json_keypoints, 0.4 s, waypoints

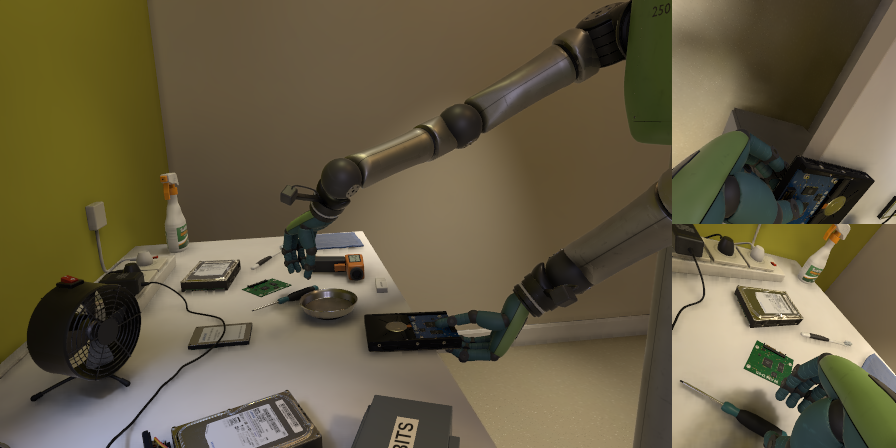R 718 -277 61, 8 3 -100, 39 -92 1, 33, tips 15 23 124, 21 71 125, 4 71 125, -12 71 122, -28 74 109. L 527 -25 4, 84 -54 -6, -5 -18 98, 11, tips 16 -30 126, 21 -57 124, 5 -54 121, -12 -53 121, -28 -62 109. Camera 878 607 373, -25 -94 -24, -96 27 -4
{"right": {"points": [708.2, -280.4, 180.9, 707.2, -252.6, 61.1, 728.0, -301.7, 61.4], "thumb": [15.1, 22.5, 124.2], "index": [21.4, 70.8, 125.3], "middle": [4.4, 70.8, 125.0], "ring": [-12.1, 71.2, 121.7], "little": [-27.8, 73.5, 109.3]}, "left": {"points": [426.3, 39.5, 11.0, 526.5, -27.8, 19.2, 527.9, -22.3, -11.3], "thumb": [16.2, -29.7, 126.3], "index": [21.4, -56.9, 123.9], "middle": [4.8, -54.3, 120.9], "ring": [-11.8, -52.9, 120.6], "little": [-27.6, -62.1, 109.0]}}

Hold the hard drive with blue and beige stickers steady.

{"right": {"points": [714.1, -285.5, 170.3, 713.6, -258.4, 50.4, 734.4, -307.0, 51.0], "thumb": [14.4, 22.8, 124.3], "index": [21.5, 70.8, 125.3], "middle": [4.3, 71.2, 125.3], "ring": [-12.1, 71.1, 121.8], "little": [-27.6, 73.5, 109.3]}, "left": {"points": [426.2, 40.2, 9.9, 526.7, -26.0, 12.3, 527.6, -22.4, -7.4], "thumb": [18.2, -52.3, 120.0], "index": [20.7, -47.2, 120.4], "middle": [5.0, -46.5, 117.0], "ring": [-12.0, -52.7, 120.6], "little": [-27.3, -62.6, 108.9]}}
